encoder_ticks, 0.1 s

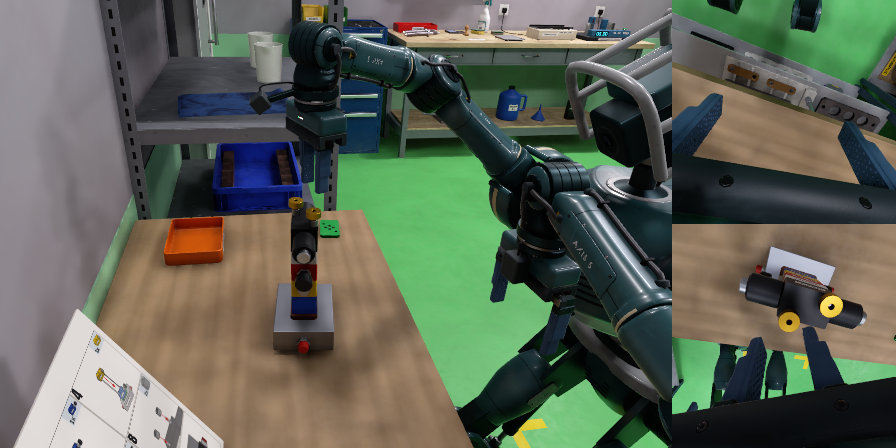R joints 135 14 -124 49 -45 106 14, 531 -165 320, 0 -1 -100, 24 -97 0, 36. L joints 104 32 -68 124 118 -106 98, 289 94 188, 0 0 -100, 0 100 0, 110. Torso joints 252. Base. Camera 734 556 646, -28 -83 -48, -95 30 3
3585,2202,640,2603,1538,3249,2209,36,3237,2416,1270,3457,3386,837,3162,110,252,0,0,2048

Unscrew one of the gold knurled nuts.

3595,2198,613,2604,1560,3242,2431,36,3237,2416,1270,3457,3386,837,3162,110,252,0,0,2048
